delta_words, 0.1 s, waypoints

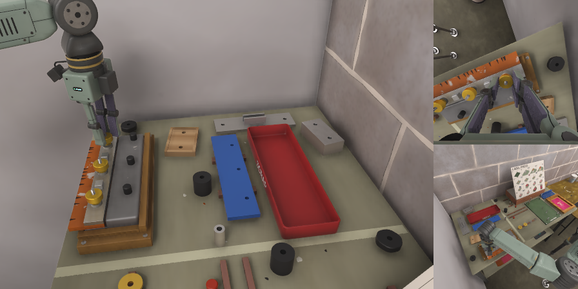R -244 400 604, 0 100 0, 26 0 96, 26. Base. Camera 484, -2 59 81, 100 3 0

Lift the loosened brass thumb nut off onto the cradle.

R right 0 ccw 27 close 8 B501500500
